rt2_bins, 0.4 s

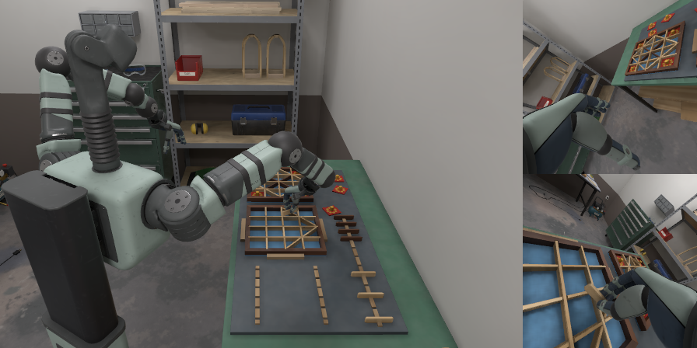R 566 -254 77, -6 5 -100, 43 90 2, 2, tips 13 31 104, 20 46 105, 5 46 105, -8 35 48. L 483 184 253, 0 0 -100, -100 0 0, 81, tips 13 10 103, 18 -89 104, 3 -89 105, -11 -90 102. Base. Camera -457 -706 834, 76 43 -48, 49 -87 1

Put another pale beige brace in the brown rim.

0 138 179 121 132 128 156 254 128 128 128 128 128 128 128 128 128 128 128 128 128 129 128 128 128 128 0 128 128 128 128 128 128 128 128 128 128 128 128 128 128 128
